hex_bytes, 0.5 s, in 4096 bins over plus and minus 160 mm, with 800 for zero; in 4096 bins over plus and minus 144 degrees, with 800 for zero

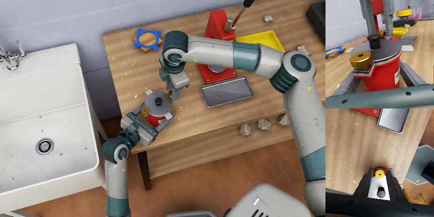R 40 928 522, 0 100 0, 41 0 -91, 37. L 6 1013 504, 61 25 75, 78 0 -63, 89. Base. Camera 1055, 1 90 44, 100 -1 0

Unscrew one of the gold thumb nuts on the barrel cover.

7FB7FE800800800809F6E800800800800800800625800800800
